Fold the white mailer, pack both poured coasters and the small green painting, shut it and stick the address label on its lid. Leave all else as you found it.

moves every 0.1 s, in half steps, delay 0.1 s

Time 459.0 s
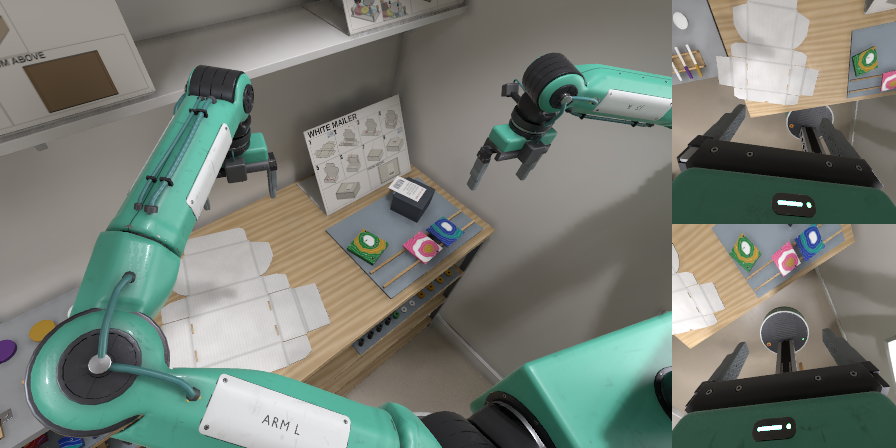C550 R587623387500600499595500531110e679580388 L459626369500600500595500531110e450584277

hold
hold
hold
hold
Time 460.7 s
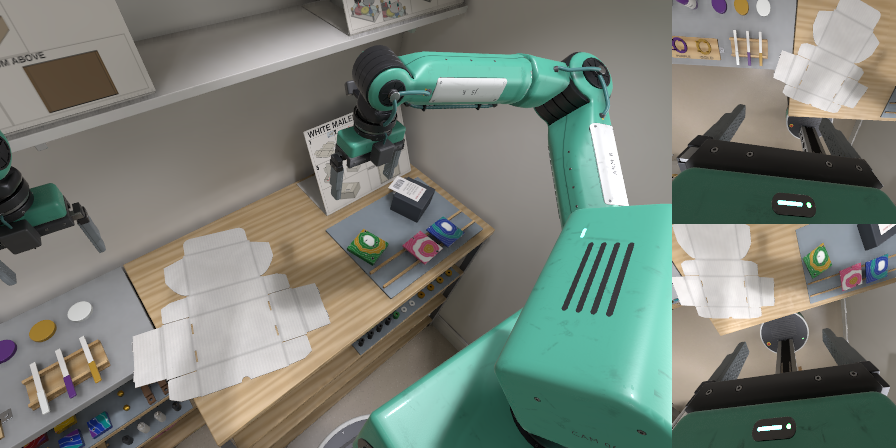C550 R508622374501600499584500555110e594578400 L389625323501600500583499555110e403583229

B507519517
R513498504
hold
hold
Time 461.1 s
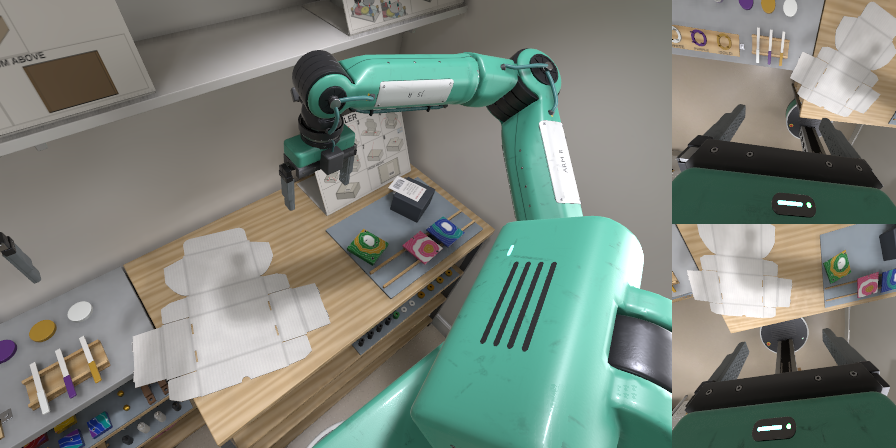C550 R496622370501600499581500558110e586578400 L380625314501600500581499559110e399582224

hold
hold
hold
hold
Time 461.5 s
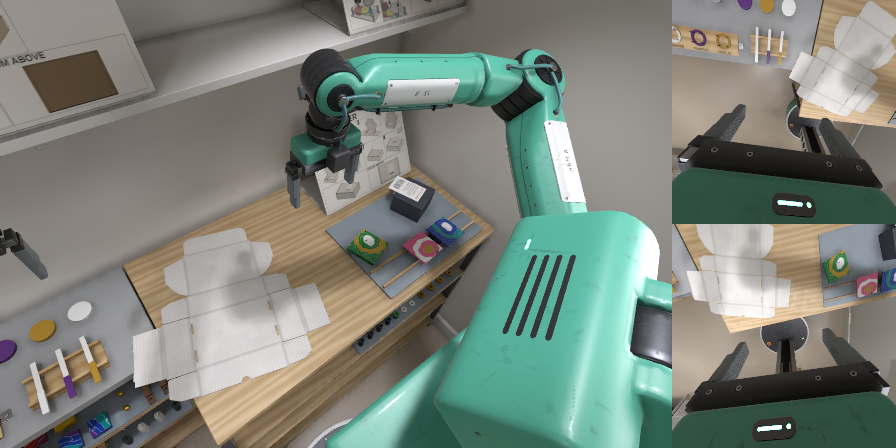C550 R497622370501600499581500558110e584578399 L380625314500600500581500559110e399583224

hold
hold
hold
hold
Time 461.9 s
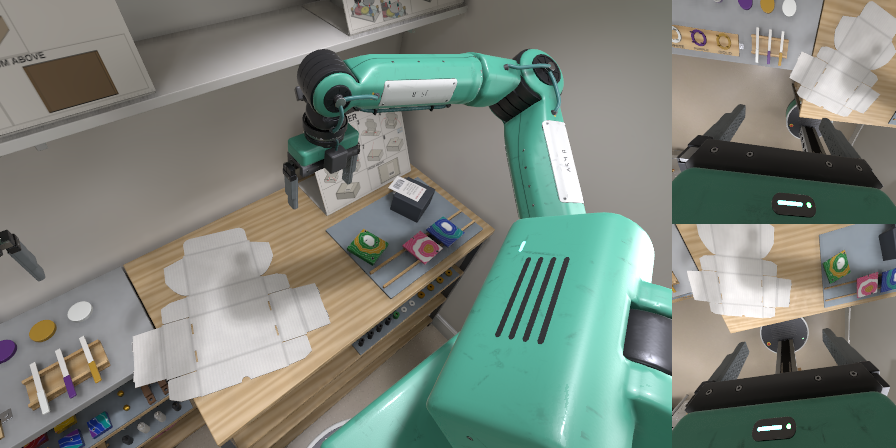C550 R497622371501600499581500558110e585578400 L381625314500600500581500559110e399583224

L500502500
L499508508500502502500
L499514518e494508523
L499520529498504502500e491514532
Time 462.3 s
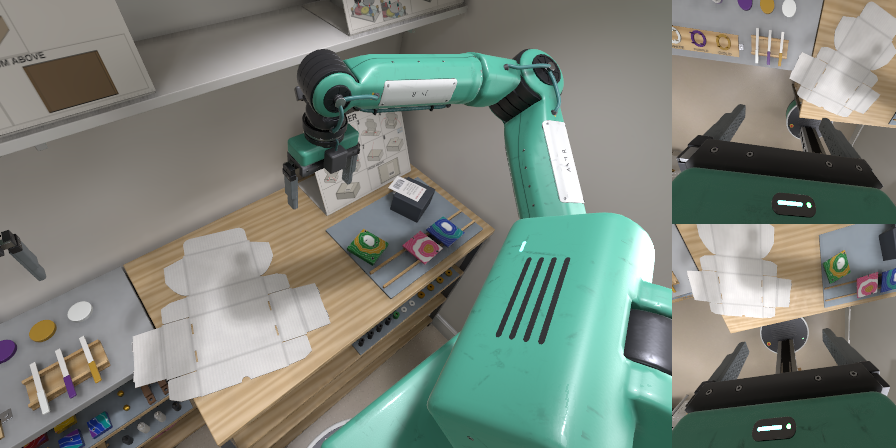C550 R497622370501600499581500558110e585578399 L380626316500600500582500558110e399584226

L496530535497506505500e489518542
L495540543499506504500e488524549
L496548549499508504500e487530553
L497558553499510506500e487536555
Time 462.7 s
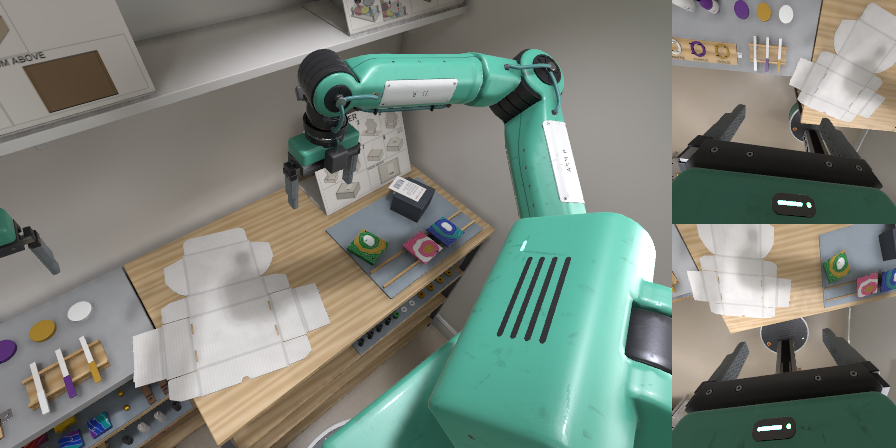C550 R497622371501600499581500558110e585578399 L378634324497600499584503555110e396589235

L500566557501510504500e488544559
L504576558500510502500e488554561
L506582560500510502500e490562561
L510588559500510502500e493568564
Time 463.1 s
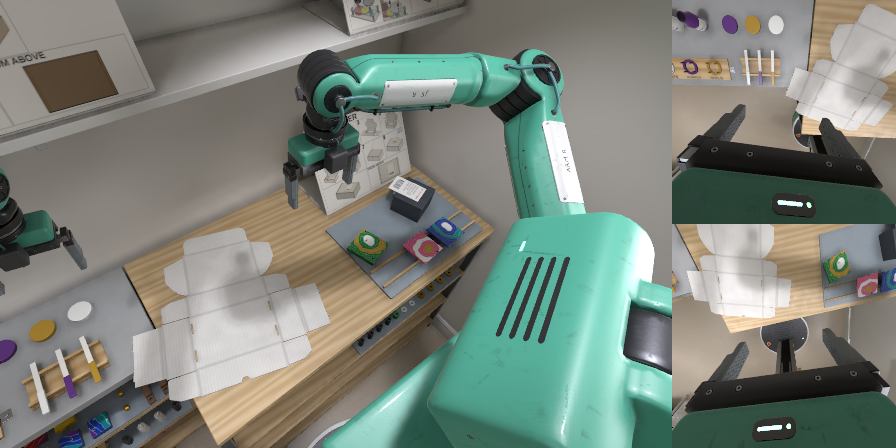C550 R497622370501600499581500558110e585578399 L378650337495600498588505548110e394600247

L516594556502510500500e496572560
L519596552502510500500e499576555
L522596543502508500500e502576548
L525594536502506498500e505574542
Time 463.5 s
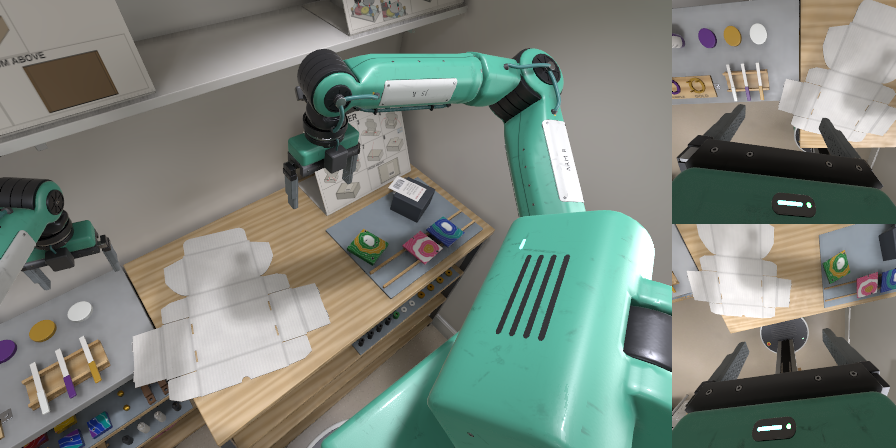C550 R497622371501600499581500558110e585577400 L381671349495600499591505541110e394616258

L524590530501506496500e510574535
L525582526501506496500e511570529
L524572520502504498500e512558522
L523564514502504498500e511556518
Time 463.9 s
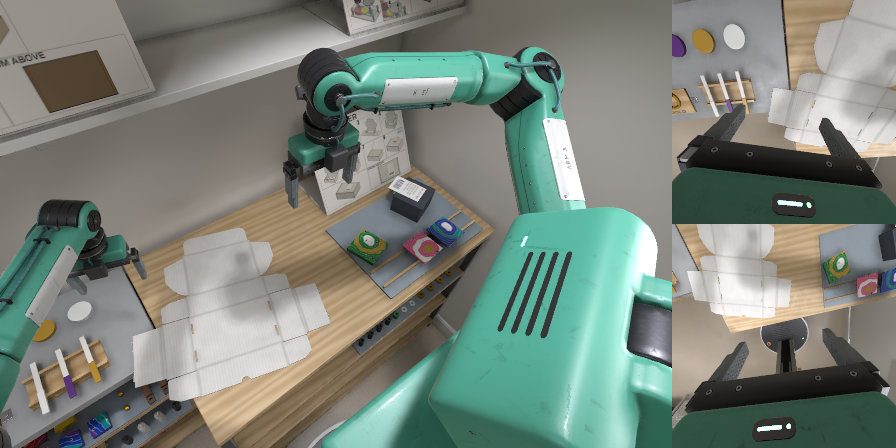C550 R497622371501600499581500558110e585577400 L385689355498600499593502538110e395627263

L516546509502502498500e510540512
L513534504e508530513
L509518503
hold
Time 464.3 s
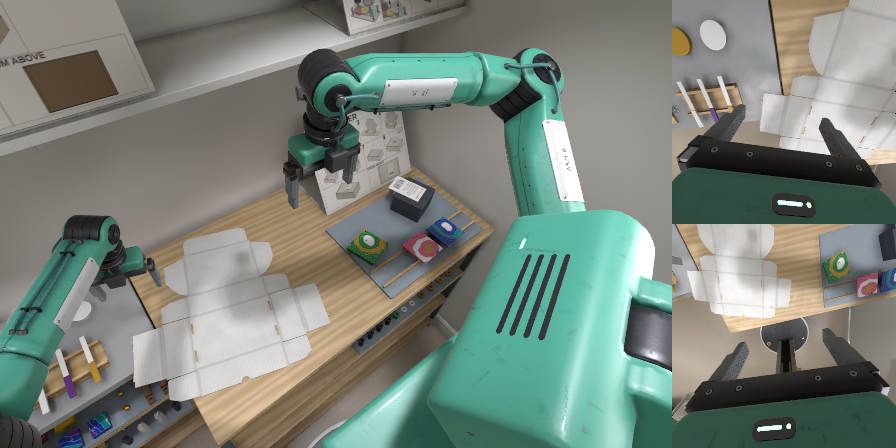C550 R497622370501600499581500558110e585578399 L389701358499600500593501536110e397637266

hold
hold
L504498497500500498500
R504504499498502500460 L504502499500500498460
R518536499488522510460 L504524499502502500460
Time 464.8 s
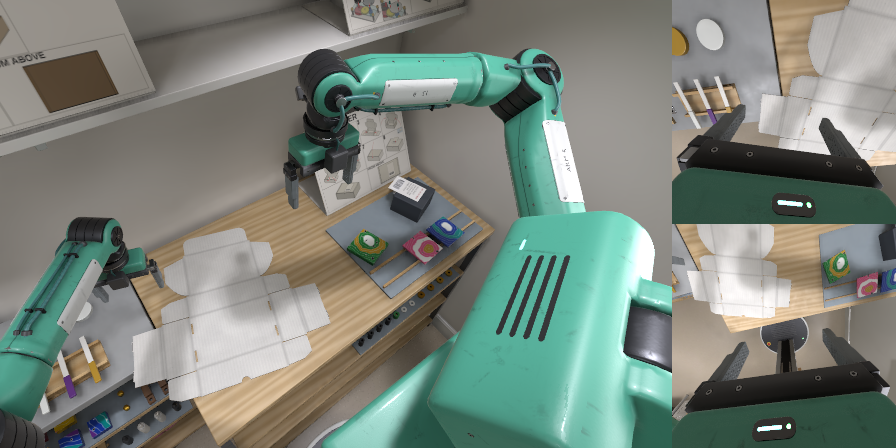C550 R497622370501600499581500558110e585578400 L389702358500600500593500536110e397637266

R534572498473544521460 L504548497502502500460
R542584497463554523460 L506548499500500500460
R541582491461558521460e601576519 L506536501500500500460
R537572479458556517460e597568508 L502522500500500500460
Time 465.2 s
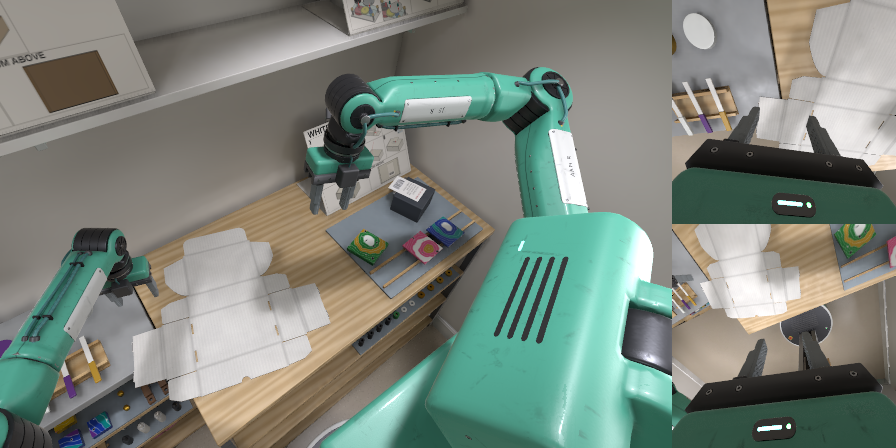C550 R502635370487598484593518532042e599590404 L389710358501600500594499535067e398641266

R533560470456554516478 L501512496500500500460
R529548467456554514500 L501504496500500500473
R528540465453554510500
R526530465451552508500
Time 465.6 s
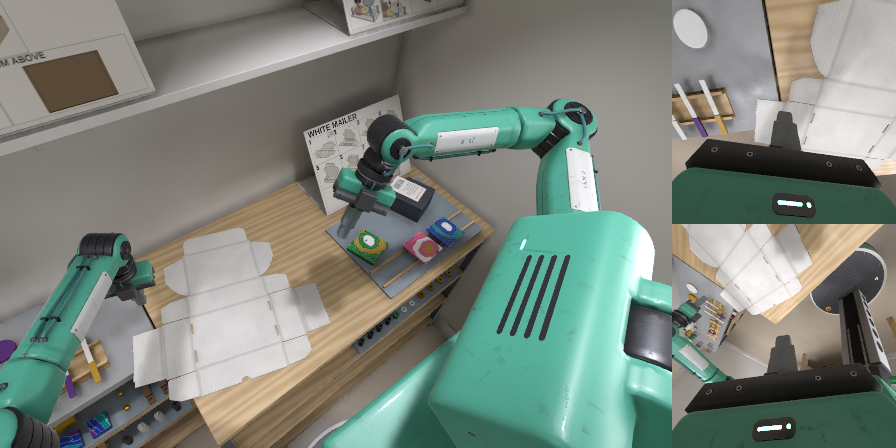C550 R509649364464586465593532483000e620604404 L389714358501600500594499535000e398643266

R523520466451550508500
R519512466448548507500e571534474
R513504471448548505500
R507496485448548505500
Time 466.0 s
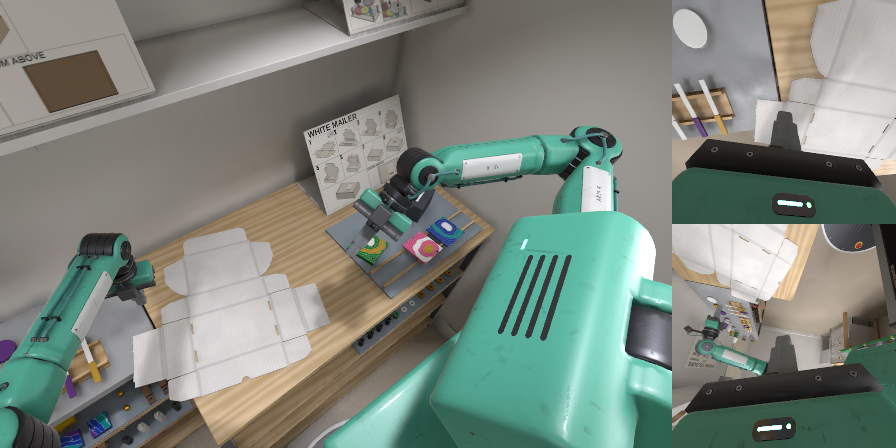C550 R514654357443568453576522439000e637614399 L389714358501600500594499535000e398643266

R502492500448548505500
R499490516448548503500
R495488529450548503500
R494488538450548505500
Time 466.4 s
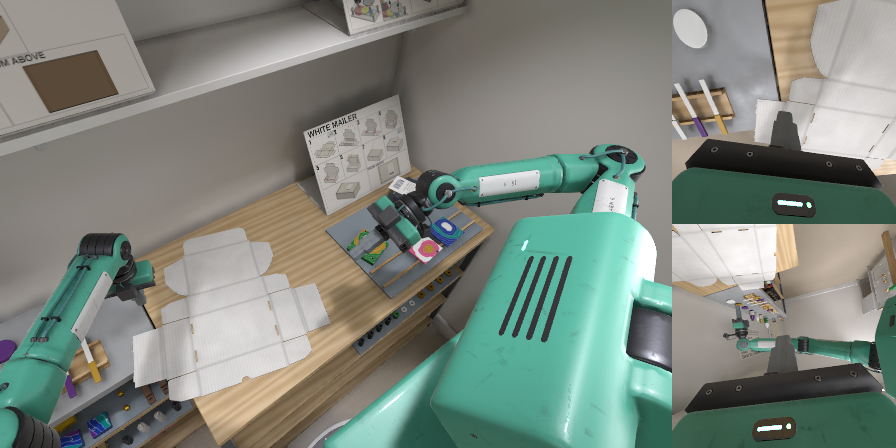C550 R515653357424547455547493412000e649619392 L389714358501600500594499535000e399643266

R497490543450548505500
R498492549448546505500
R499490551448544505500
R499492553446544505500
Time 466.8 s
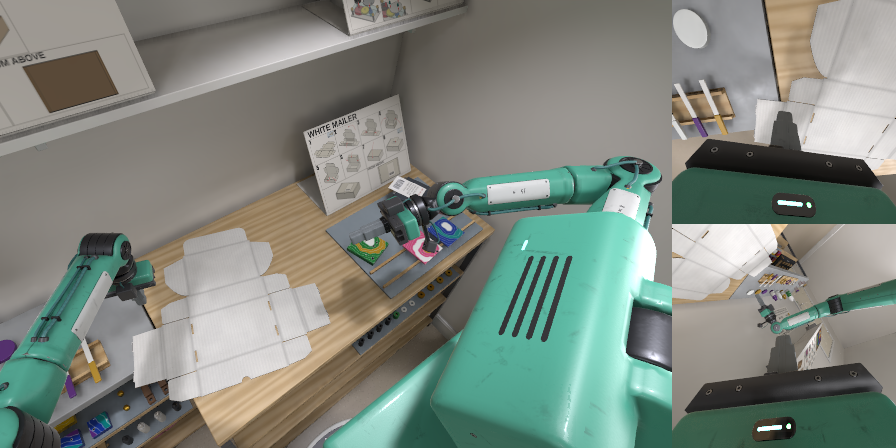C550 R514651367409530471515458410000e656622387 L389714358501600500594499535000e399643266

R501494553446544505500
R503498550444542506500
R503498550444540508500
R503504552444540508500
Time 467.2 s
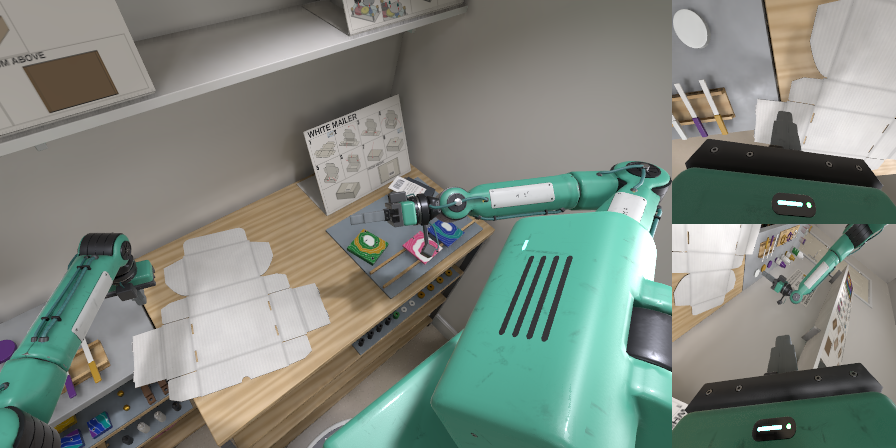C550 R514650379402518493491425435000e659622384 L389714358501600500594499535000e399643267

R503508550444540506500
R502514544442538506500
R499516541440538506500
R498520537440536506500
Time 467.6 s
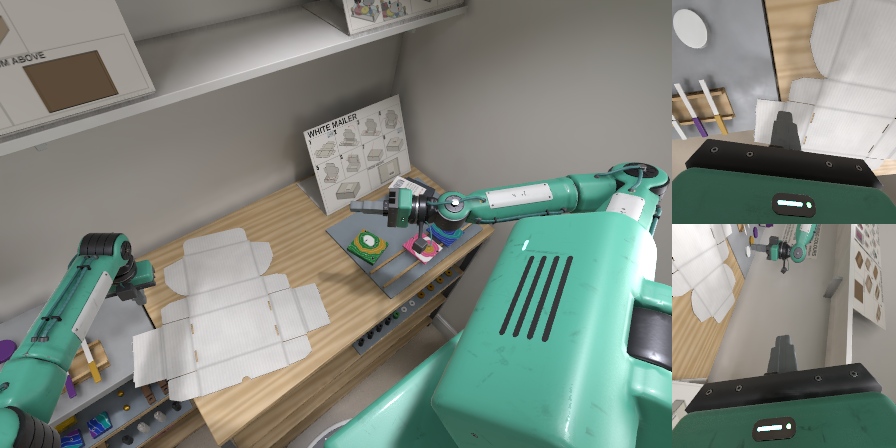C550 R514653392403515518482403484000e658623385 L389714358501600500594499535000e399643267

R495524531440536506500
R494532534442538506500
R493538540444538504500
R492544550446540503500
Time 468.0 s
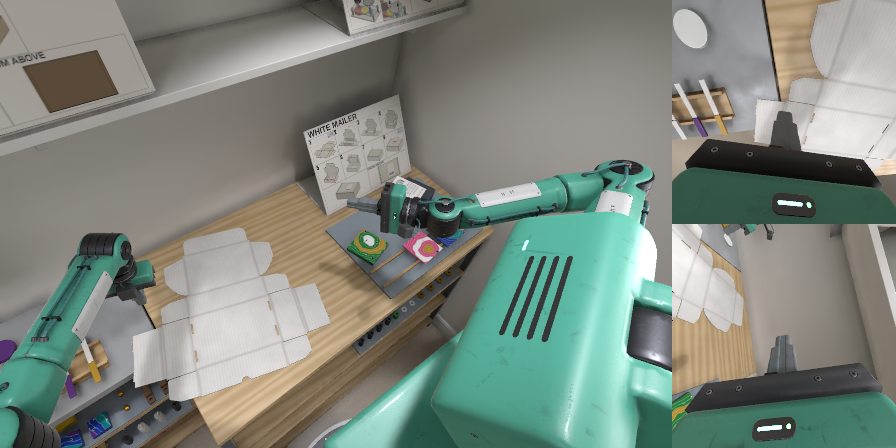C550 R513658399409522534488405527000e654624388 L389714358501600500594499535000e399643267

R494550558445542501500
R492554558447546501500
R489558557449548501500
R486560549449546499500
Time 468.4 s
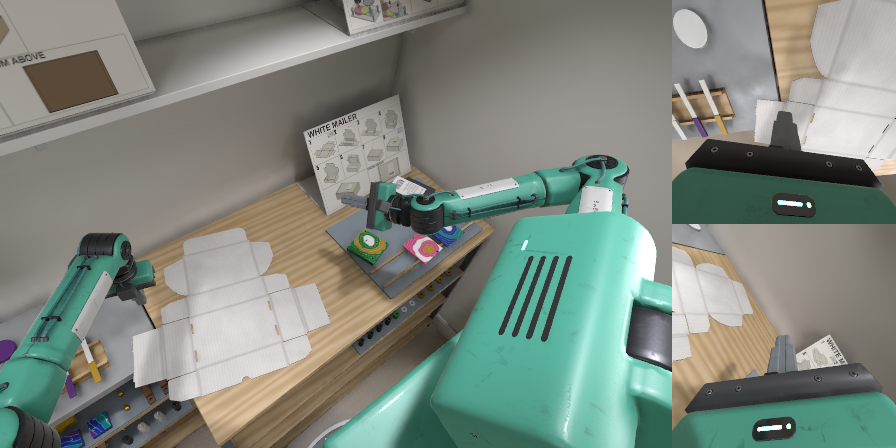C550 R511671413424540552508428569000e641627396 L389714358501600500594499535000e399643266

R485558541449548499500
R481558532449550499500
R477556520451550496500
R473554507452548494500e409510528
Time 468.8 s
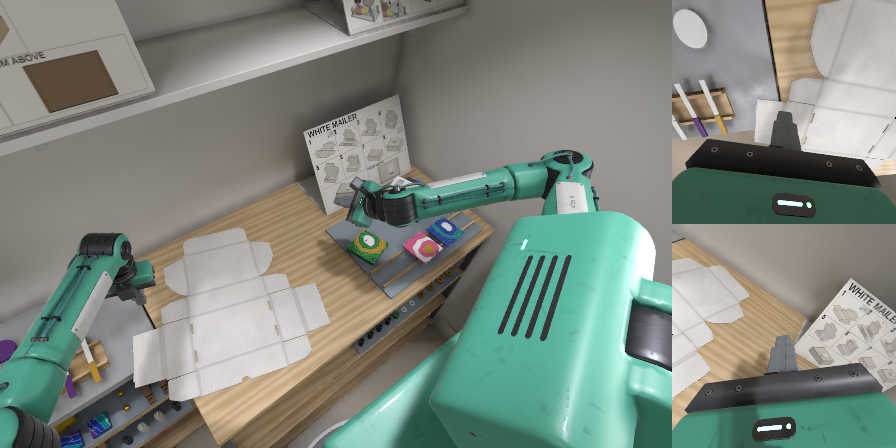C550 R508685422445562556537458583000e626631403 L389714358501600500594499535000e398643266

R468550493452548494500e407510524
R462546480452550492500e404514521
R457540465452550490500e401518515
R455532449451548488500e394518508
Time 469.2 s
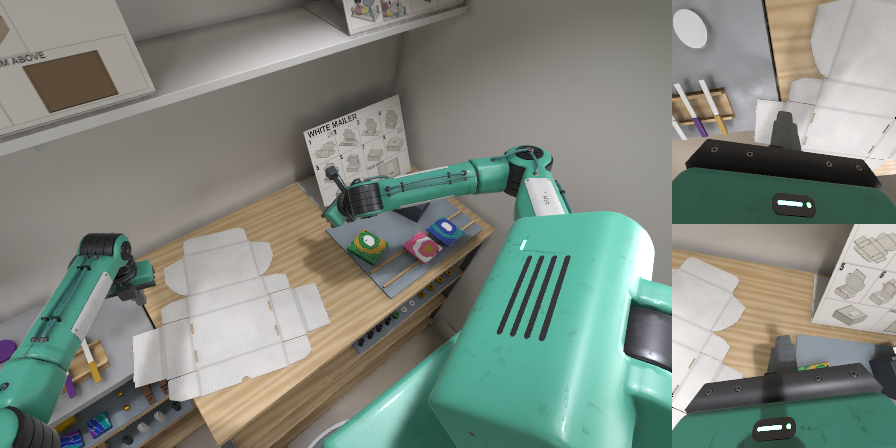C550 R501695421465581547563483576000e611633407 L389714358501600500594499535000e398643266

R452528433451546486500e395522502
R449520415450544482500e392520496
R447508406450542480500e393518490
R455498414460534482500
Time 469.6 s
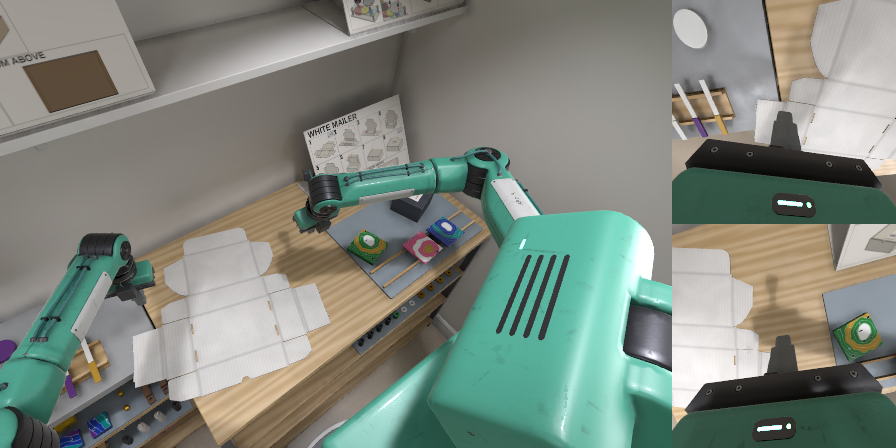C550 R490702407488597522585499552000e589637408 L389714358501600500594499535000e398643266

R471498436473522486500
R488522464485510494500
R498550488
R504554499
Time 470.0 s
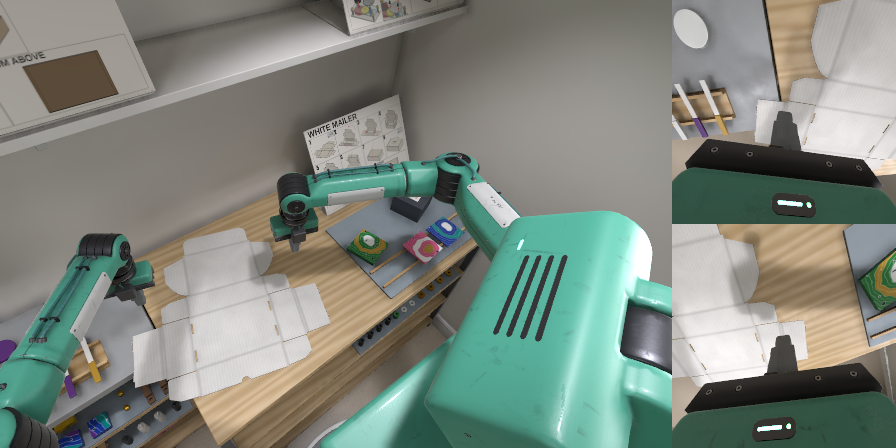C550 R482704393500600500593500536000e575641405 L389714358501600500594499535000e398643266

R502540502500500500500
R502524500
R502512498
hold
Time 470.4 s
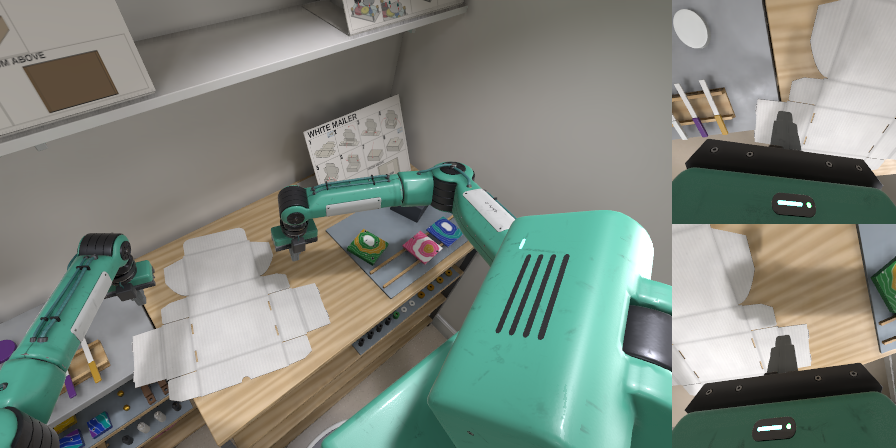C550 R482713393500600500594500535000e574646404 L389714358501600500594499535000e398643266

R502500500
L502498500
hold
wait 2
R504496497 L504496497
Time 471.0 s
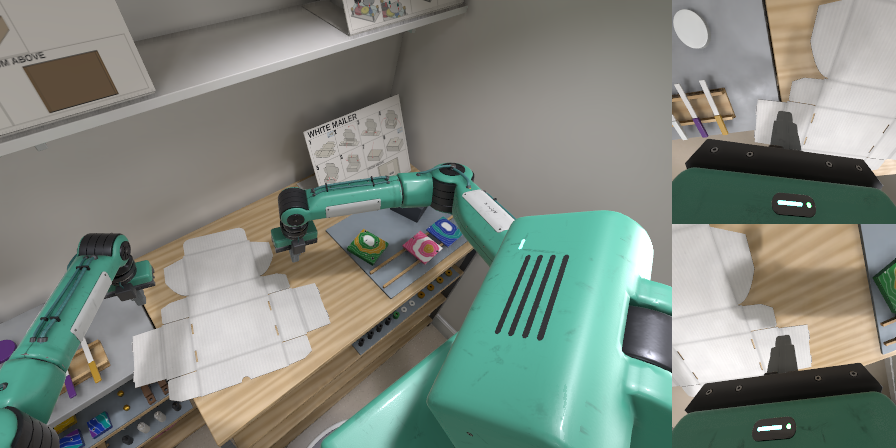C550 R482714393500600500594500535000e574646404 L389714358501600500594499535000e398643266

hold
L504496497
hold
hold
R502532500 L500530500
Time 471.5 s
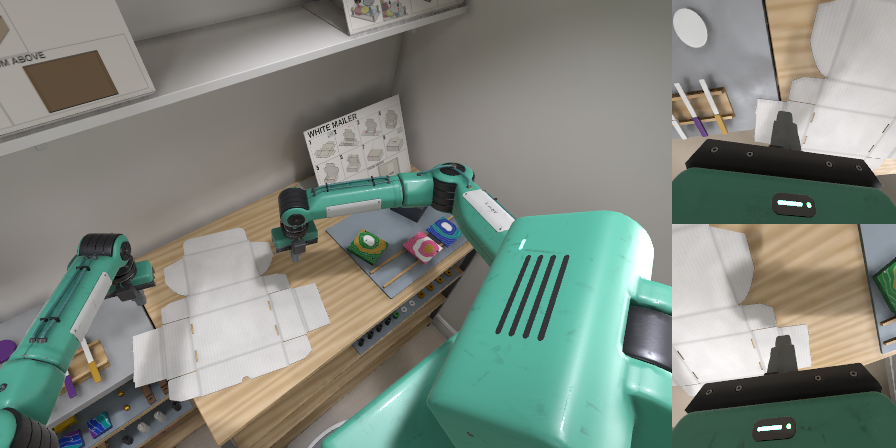C550 R483714393500600500594500535000e574646404 L389714357501600500594499535000e398643266

R502566502e492526491 L498562500
R503580504 L498578502
R503576504 L496576503502498502500e518534519
R502574502 L498574502e518532523
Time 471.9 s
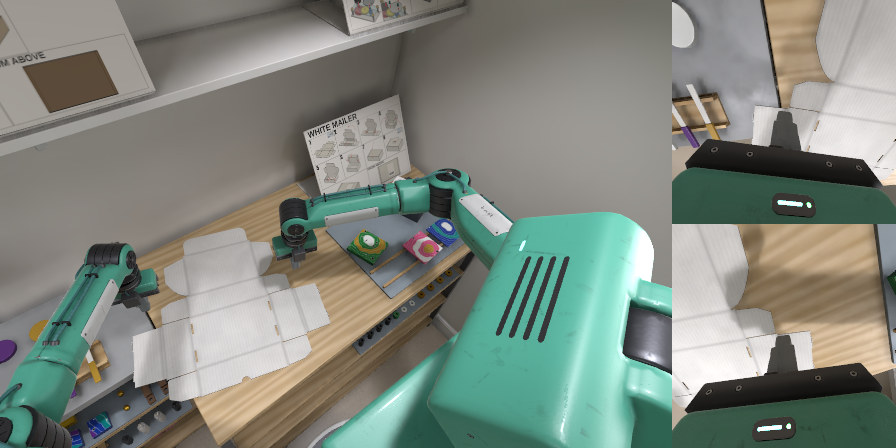C550 R483725394500600500594500535000e573651403 L389725358501600500594499535000e400648268

R502572500 L498568502e521532527
R502556502 L500554500
R502534502 L500534500
R504520499 L502520500
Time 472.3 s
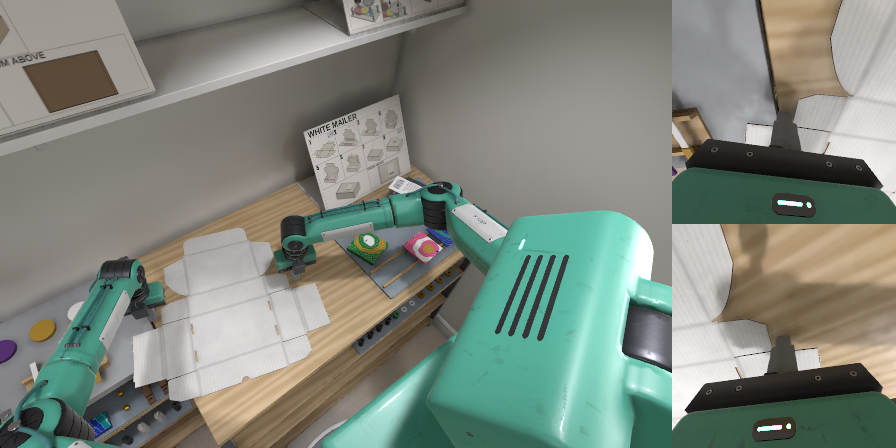C550 R483742394500600500594500535000e572659399 L388741358501600500593499536000e404655272

R502512500 L502510500
R502506500 L502504500
hold
hold
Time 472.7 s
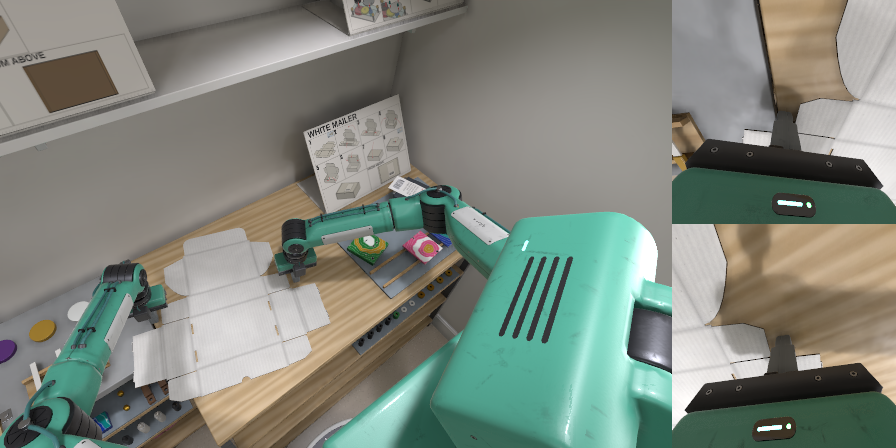C550 R483743394500600500593500535000e571659399 L388743359500600501593500536000e405656273

R492506499 L507504505
R482504499 L512504508
R475504496500498502500 L516504511
R479504496 L518502511
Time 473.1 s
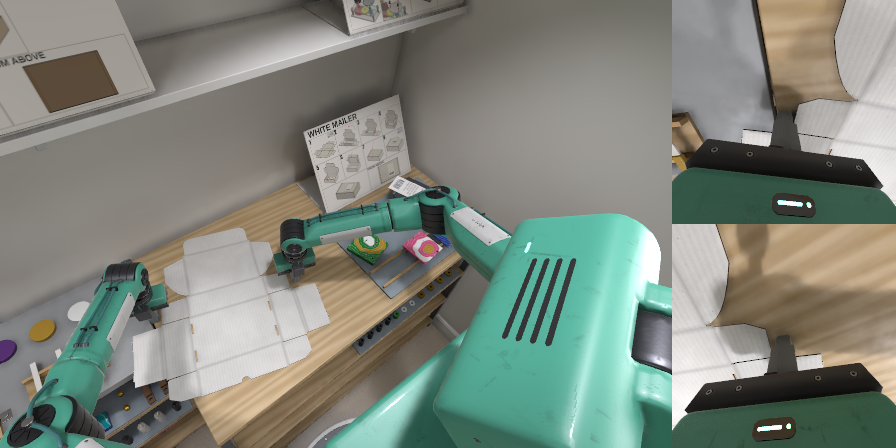C550 R482743394501600500593499536000e570660398 L388743359500600500593500536000e406656273

R483504495 L517502507
L513502504
R497504507501496504500 L518502501502496498500
R503502520501492504500 L533502500502492498500
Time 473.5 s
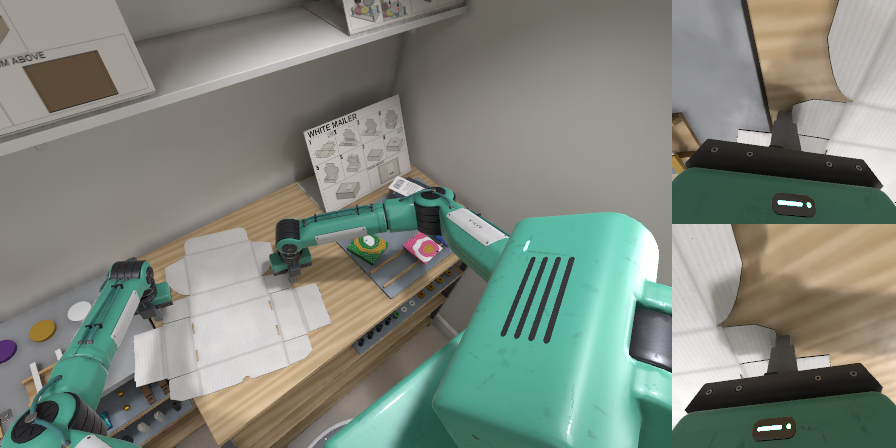C550 R480743394501600500593499537000e568660398 L390743360499600500593501536000e406656274

R512502536502488502500 L549502500500488498500
R520502545502484502500 L562502497499484496500
R527502552500482502500e516488509 L575502499501482496500
R530502554500480502500 L581502498501480496500
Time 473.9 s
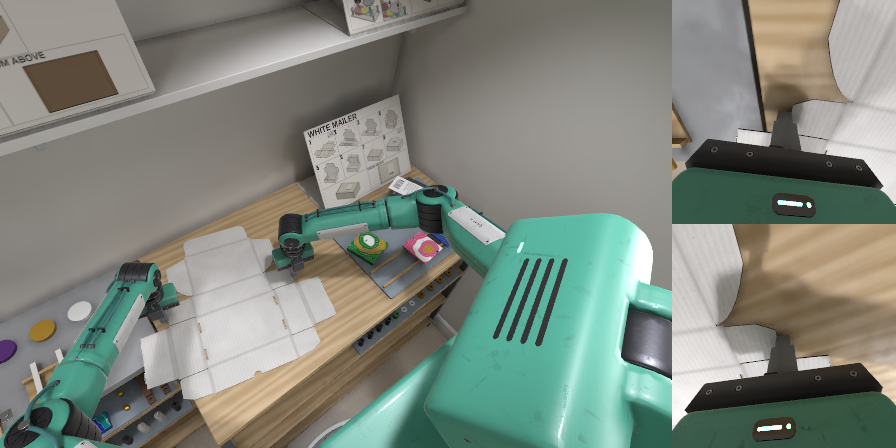C550 R482743401501600500589499546000e572658400 L397743359499600500589501547000e405657271

R525502551500478502500 L577502499501480496500
R522502543502480502500 L573502500501482496500e505506503
R518502535502484502500 L565502499501484496500
R515502528500488500500 L555502503501488496500
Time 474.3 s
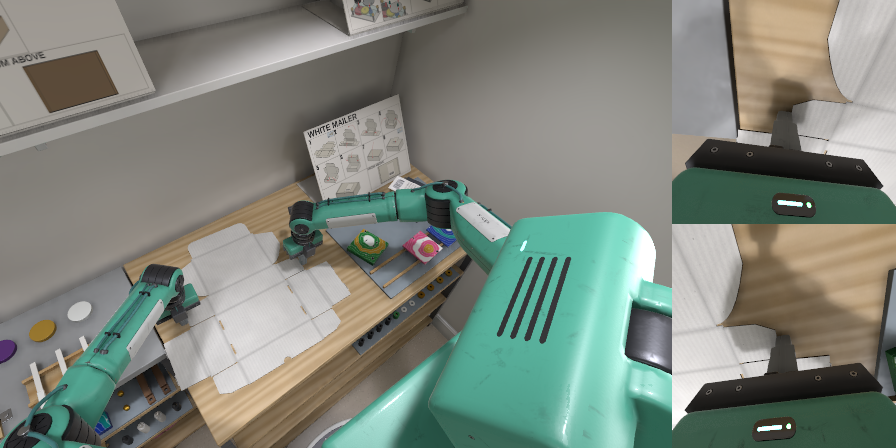C550 R488743412500600500581500559000e576656401 L410743358498600500581502559000e405657270

R509502517500492500500 L541502503501492496500
R505502507 L529502505
R502502502500498502500
R500502500500498502500
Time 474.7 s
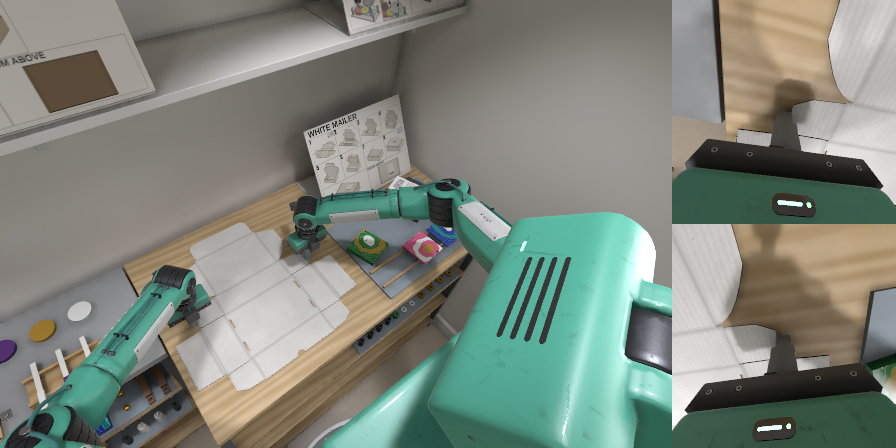C550 R490744415501600500578499562000e576656401 L415743357498600499578502563000e405658270

hold
hold
R497496496 L513496506
R497490494500502502500 L509490505501502496500
R494482491 L507480505
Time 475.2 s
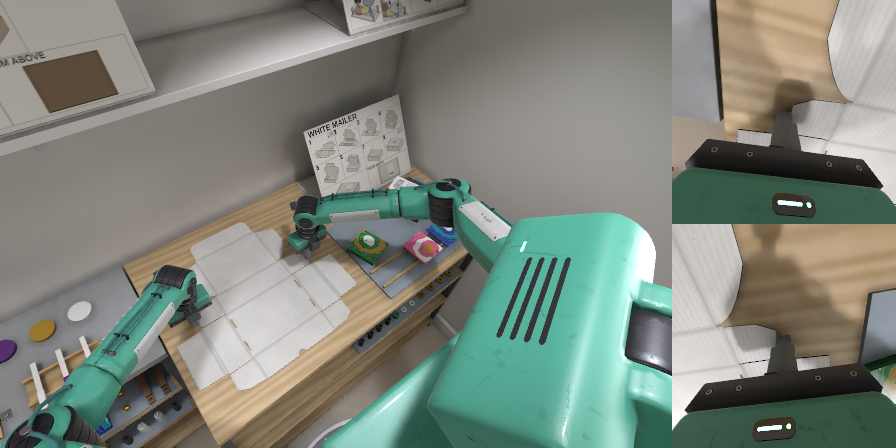C550 R490743416501600500578499563000e576656401 L416743357499600499578501563000e405658270

R492474489 L509472505
R489468486 L511470506
R487468486 L514468508
R485468484 L516468509
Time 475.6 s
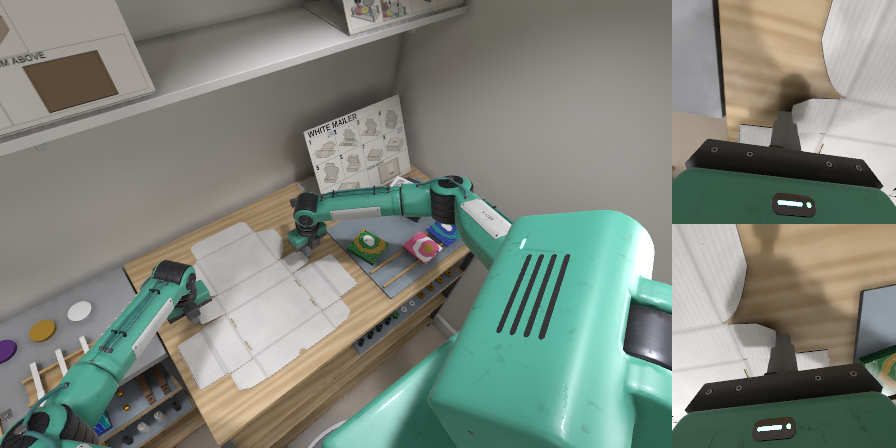C550 R490738415501600501579499562000e577653402 L416738358499600499578501562000e404656270

R487472486 L514472508
R506490501e503492504 L495490493
R525512518 L476512478
R528534520 L474536476
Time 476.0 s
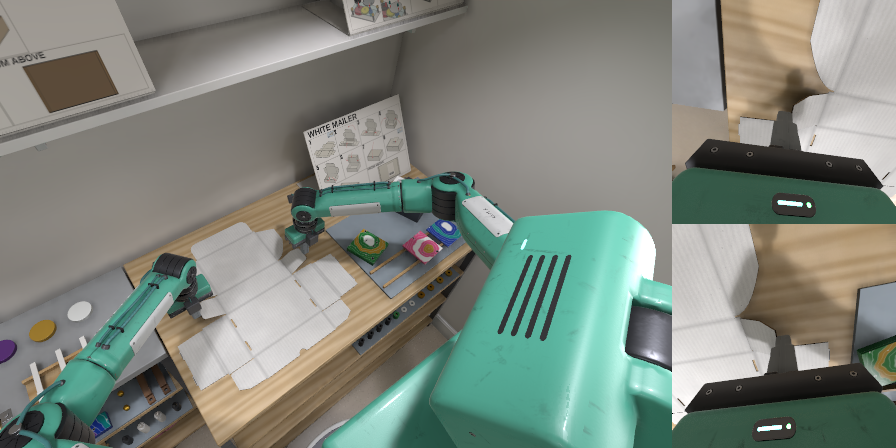C550 R490735415500600500578500562000e579651403 L416734358500600500578500562000e403655268

R515546507 L488546488e507514503
R492534491 L511534506
R474510478 L526508522
R478486479 L525486518
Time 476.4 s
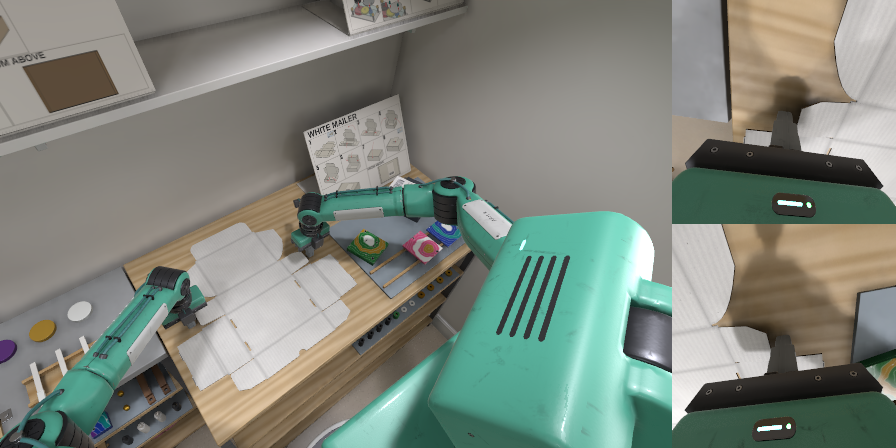C550 R490743416500600500578500562000e577655401 L415742357501600500578500562000e405658270

R487470484 L516470509502500500500
R480462479496498503500 L523460514504500497500
R473460472495498507500 L530460521505500495500
R466466467492498512500 L537466528510500488500
